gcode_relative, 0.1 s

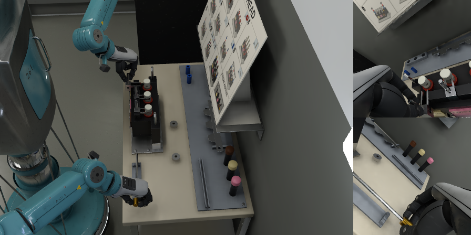R 397 -310 57, 0 0 -100, 100 0 0, 10, tips 15 32 124, 23 58 125, 6 57 125. L 388 82 176, -1 -2 -100, -86 -51 2, 0, tips 15 -37 125, 16 -56 126, 6 -44 65. Base. Camera 447 -846 1075, 7 64 -77, 100 -9 2

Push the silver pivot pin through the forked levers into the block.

T1 G91 G1 X0.0 Y0.0 Z0.0 A0.0 B0.0 C0.0 S0.0
T2 G91 G1 X2.6 Y-0.5 Z0.3 A0.1 B0.0 C0.0 S0.3
